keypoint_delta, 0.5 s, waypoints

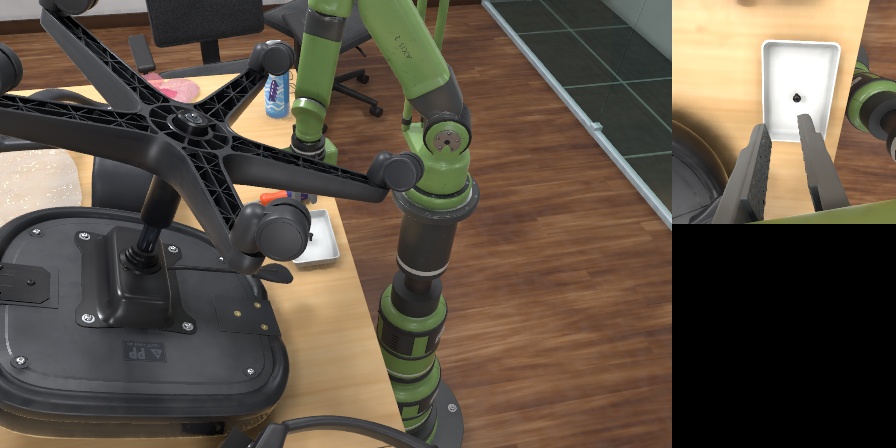R -40 845 923, -6 100 0, 88 5 48, 26. Camera 957, 2 70 72, 100 -3 0

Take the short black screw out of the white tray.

R507576502525503486501498514
